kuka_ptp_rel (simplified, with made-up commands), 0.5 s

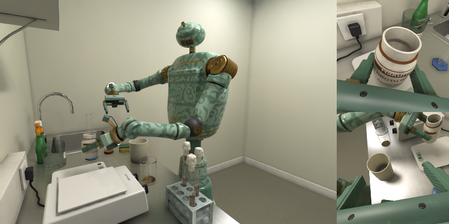R joints 58 63 -67 106 -76 62 -80, 427 -173 260, 6 82 -57, 100 -8 0, 109. L joints 24 -7 -8 77 -160 53 -62, 608 37 140, 72 -55 -43, -65 -75 -11, 61. Torso joints 510. Camera 697 823 406, -52 -84 -15, -85 53 0

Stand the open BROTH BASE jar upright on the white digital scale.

R: PTP_REL {A1 -0.04, A2 0.04, A3 0.02, A4 -0.03, A5 0.06, A6 0.01, A7 -0.10}
L: PTP_REL {A1 8.20, A2 -0.95, A3 -3.11, A4 -26.82, A5 22.29, A6 -19.06, A7 -6.63}
L: GRIP(51.5)
